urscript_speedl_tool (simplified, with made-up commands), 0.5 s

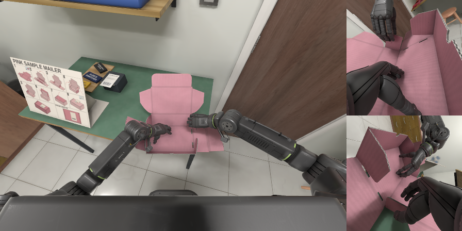R 113 583 341, -4 85 52, -100 -3 -4, 31, tips 13 17 104, 18 61 105, 4 61 105, -11 61 102, -23 64 92. L -56 645 295, 3 100 3, -82 4 -57, 81, tips 13 10 104, 18 -88 105, 3 -86 105, -11 -90 102, -24 -88 86. Base. Head 0 56. Camera 1438, 0 83 56, 100 0 0

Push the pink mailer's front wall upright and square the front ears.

right: speedl(in_tool([0.007, 0.004, 0.012, 0.00, 0.00, 0.00]), a=5)
right: rq_move(202)
right: set_thumb([0.000, 0.012, 0.000])
right: set_index([0.000, -0.014, 0.000])
right: set_middle([0.000, -0.016, 0.000])
right: set_ring([0.000, -0.016, 0.000])
right: set_little([0.000, -0.017, 0.000])
left: speedl(in_tool([0.000, 0.000, 0.000, 0.00, 0.00, 0.00]), a=5)
left: rq_move(37)
left: set_thumb([0.000, 0.003, 0.000])
left: set_index([0.000, 0.000, 0.000])
left: set_middle([0.000, -0.008, 0.001])
left: set_ring([0.000, 0.000, 0.000])
left: set_little([0.000, 0.000, 0.000])
set_base([0.000, 0.000, 0.000])
set_head([0.00, 0.00])
